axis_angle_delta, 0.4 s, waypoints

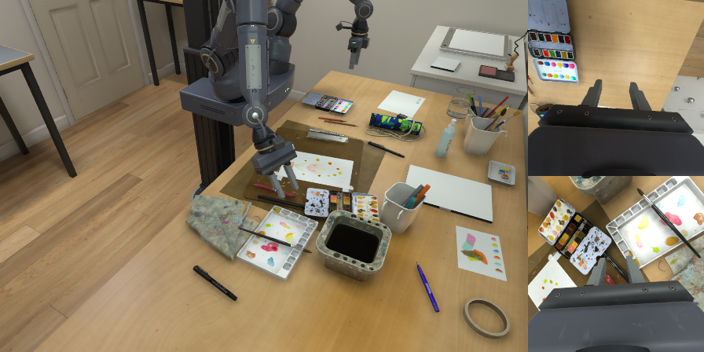R 449 -461 813, 53 -11 -84, -44 -88 -16, 36. L 348 365 871, 0 0 -100, -2 100 0, 50. Base. Camera 745 -1110 1438, -39 67 -63, 87 50 1

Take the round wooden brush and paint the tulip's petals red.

right position: 1.3 -9.0 0.1; rotation: -0.35 -0.38 0.86 29.6
left position: 0.0 0.0 0.0
base: 0.0 0.0 0.0
